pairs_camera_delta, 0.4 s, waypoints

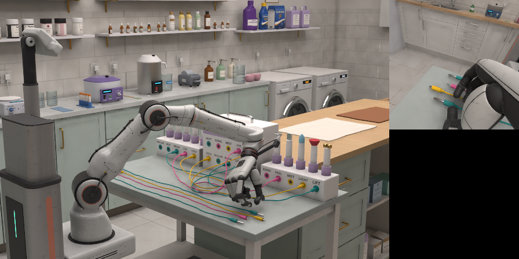R 215 283 2004, 26 96 -14, -70 8 -71, 10, tips 24 44 154, 25 89 156, 9 62 105, -14 57 94, -30 55 84. Base. Camera 746, 0 -98 -22

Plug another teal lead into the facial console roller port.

position x=-6 y=+22 z=-1 rotation rx=+0.0 ry=-0.3 rz=+0.0 grip=-6 thumb thumb_x=+0 thumb_y=+4 thumb_z=+0 index index_x=+1 index_y=-5 index_z=+0 middle middle_x=+0 middle_y=+0 middle_z=+0 ring ring_x=-1 ring_y=+0 ring_z=+0 little little_x=+0 little_y=+0 little_z=+0 | base forward=+0 left=+0 turn_left=+0.0
